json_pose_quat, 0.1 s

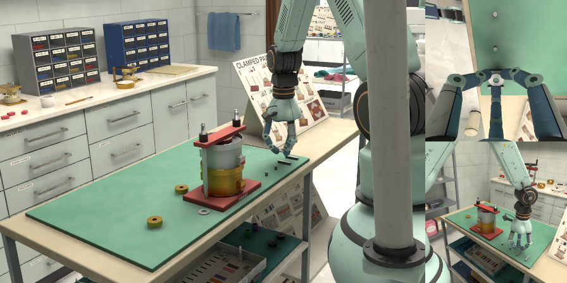R 337 -233 57, 0 -1 -100, 87 -50 0, 19, tips 0 -17 146, 15 8 146, -17 10 146. Base. Camera -246 839 499, 58 -75 -32, -80 -60 -4
{"arm": {"position": [0.337, -0.233, 0.057], "rotation": [0.003, 0.865, 0.502, 0.000], "gripper": 0.019, "thumb": [0.000, -0.017, 0.146], "index": [0.015, 0.008, 0.146], "middle": [-0.017, 0.010, 0.146]}, "base": [0.000, 0.000, 0.000]}

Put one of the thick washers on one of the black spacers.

{"arm": {"position": [0.341, -0.201, 0.104], "rotation": [0.001, 0.865, 0.502, 0.003], "gripper": 0.005, "thumb": [0.000, -0.009, 0.143], "index": [0.005, 0.004, 0.142], "middle": [-0.005, 0.003, 0.141]}}
